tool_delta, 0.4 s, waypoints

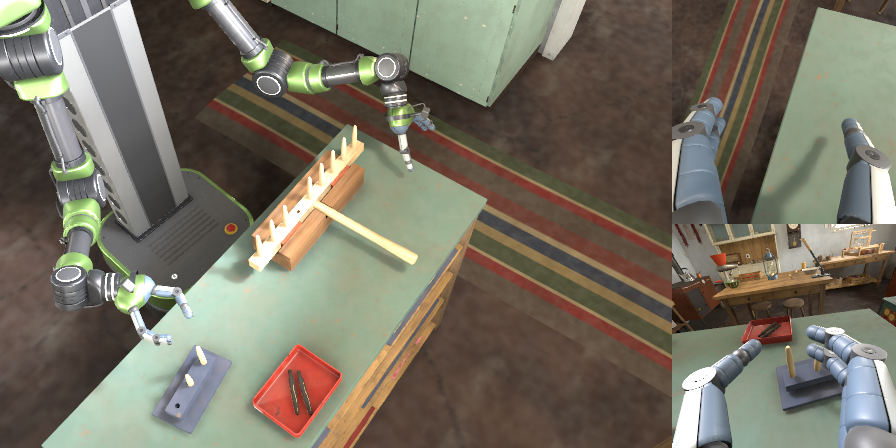R -320 1242 568, 81 21 -55, -57 5 -82, 49, tips 0 -34 145, 12 33 146, -12 33 147. L 248 1335 1153, 51 85 -14, -39 8 -92, 126, tips 0 75 145, 12 -74 147, -12 -74 147. Base. Camera 1406, 1 83 56, 100 -1 0

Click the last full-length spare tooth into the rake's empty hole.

R416515501519516491501t500500500i500500500m500500500 L500500501 B500500500
